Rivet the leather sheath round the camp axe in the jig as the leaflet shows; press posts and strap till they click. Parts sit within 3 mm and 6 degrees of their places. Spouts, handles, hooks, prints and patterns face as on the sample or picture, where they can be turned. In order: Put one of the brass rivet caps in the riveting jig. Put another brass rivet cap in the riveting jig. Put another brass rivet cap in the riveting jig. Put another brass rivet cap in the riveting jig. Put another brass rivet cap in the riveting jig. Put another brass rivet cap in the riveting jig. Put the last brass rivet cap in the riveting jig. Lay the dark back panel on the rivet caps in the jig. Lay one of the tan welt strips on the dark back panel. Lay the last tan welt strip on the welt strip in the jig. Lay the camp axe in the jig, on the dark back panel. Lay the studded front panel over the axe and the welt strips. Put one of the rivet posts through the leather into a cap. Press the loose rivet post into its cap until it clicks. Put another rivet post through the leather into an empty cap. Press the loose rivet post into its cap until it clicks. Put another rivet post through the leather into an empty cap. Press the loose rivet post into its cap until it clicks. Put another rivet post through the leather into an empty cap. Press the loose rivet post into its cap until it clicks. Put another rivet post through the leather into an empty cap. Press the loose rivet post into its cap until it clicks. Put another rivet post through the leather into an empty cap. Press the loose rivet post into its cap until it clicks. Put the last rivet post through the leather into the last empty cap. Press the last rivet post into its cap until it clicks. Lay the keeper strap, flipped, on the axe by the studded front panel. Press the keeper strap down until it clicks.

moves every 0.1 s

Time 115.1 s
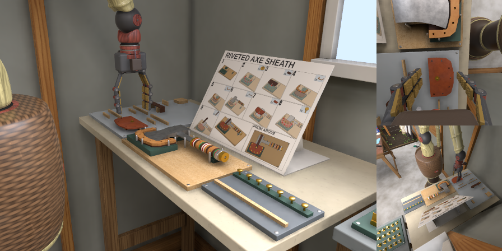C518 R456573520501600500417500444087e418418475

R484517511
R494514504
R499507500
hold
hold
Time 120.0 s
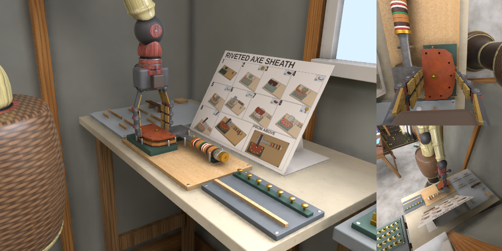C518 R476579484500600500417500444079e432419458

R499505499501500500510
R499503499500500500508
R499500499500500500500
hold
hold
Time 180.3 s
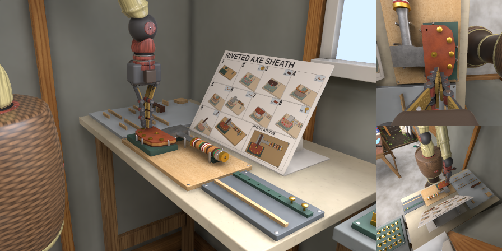C518 R470577495499600500417499444000e427418462

R525482467
R533491460
R538496458
R539498458
R539499458
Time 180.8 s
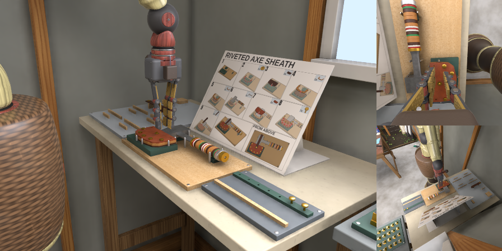C518 R487572475499600501417499444020e433417451

R538499457
R538499457
R538499457
R538499457
R538499458
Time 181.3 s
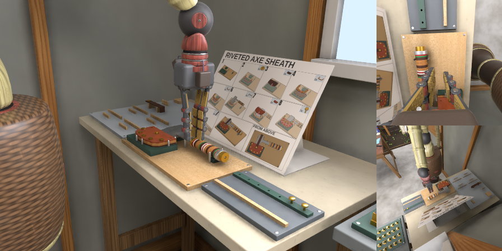C518 R505572454499600501417499444020e444421440

R538499458
R538498458
R538498458
R537499458
R538499458500500498500
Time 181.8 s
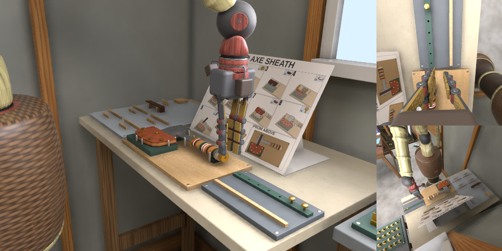C518 R528572429498600500417499444020e455428429

R537499458
R537498459
R537500459
R537502460
R531508465
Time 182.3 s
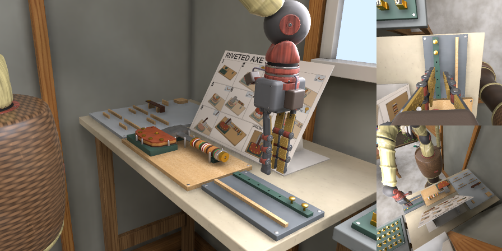C518 R548573407499600501417500444020e466439417

R523514473
R513516484
R505513494
R500506499
R498501501
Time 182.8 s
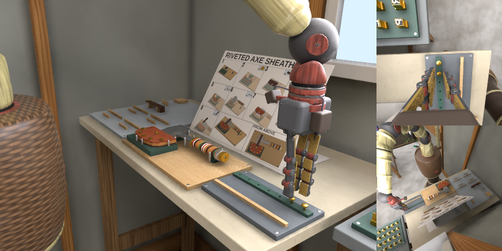C518 R555580399500600501417500444020e472448413

hold
hold
hold
hold
R498498501
R497497502
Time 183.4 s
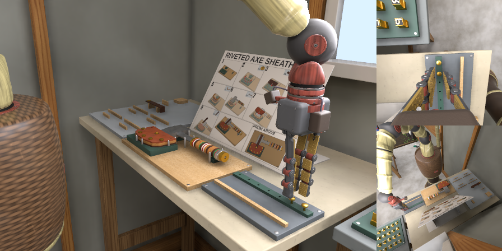C518 R555580399500600500417500444020e472448413

hold
hold
hold
R498503500
R498507500
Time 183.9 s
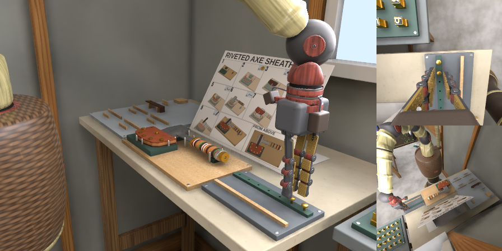C518 R555581399500600500417500444020e472448413

R498508500
R499506500500500500488
R499503500
hold
R499498500
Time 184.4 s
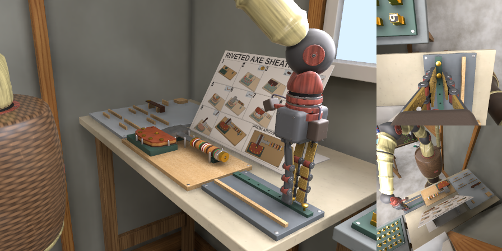C518 R555584399500600500417500444012e474450413

hold
hold
hold
R499498500500500499497
hold
hold
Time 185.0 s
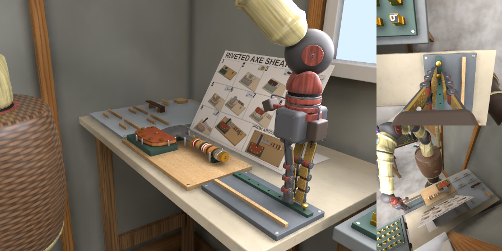C518 R555584399500600500417500444010e473450413

hold
hold
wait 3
R499491500
R498484500
R496475503
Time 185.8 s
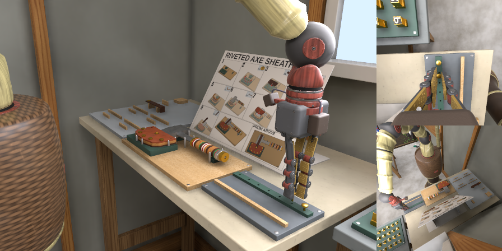C518 R555580399500600500417501444010e472448413

R491470509
R482470521
R472476531
R466486537
R464493539500500501500
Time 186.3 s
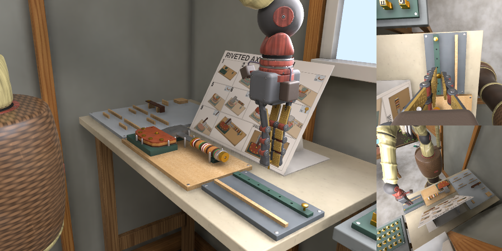C518 R545569411501600500417501444010e463434420

R464498540
R465498540
R464498540
R463498540
R463498540
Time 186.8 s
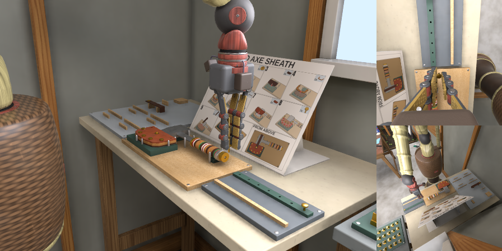C518 R524569435501600500417500444010e452425431

R464498540
R465498540
R464498540
R464499541
R464498541
